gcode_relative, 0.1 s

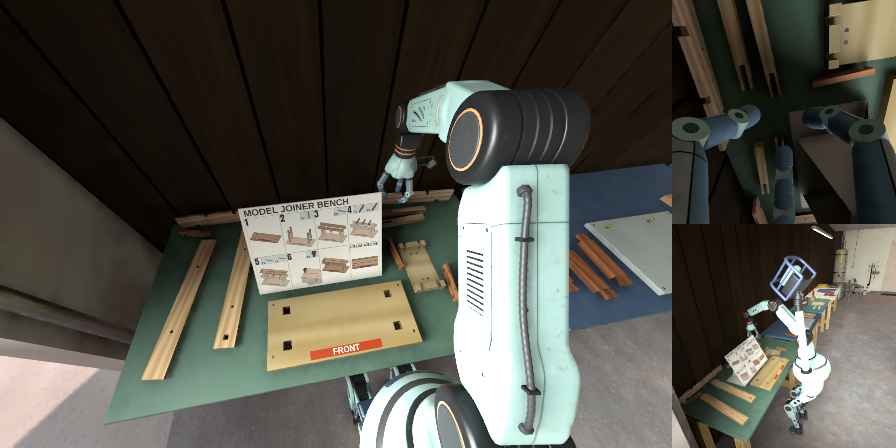R 545 -90 181, -8 0 -100, -78 62 6, 44, tips 0 -34 146, 24 14 146, -24 14 146. Base. Head -10 52. Camera 47 197 709, 61 -11 -79, -17 -99 0

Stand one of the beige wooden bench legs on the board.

G91 G1 X9.5 Y19.3 Z-9.6 A0.2 B0.3 C3.3 S31.4
M100 (thumb) 0.0 1.8 -0.1
M100 (index) 1.2 0.3 1.0
M100 (middle) -1.2 0.4 1.0
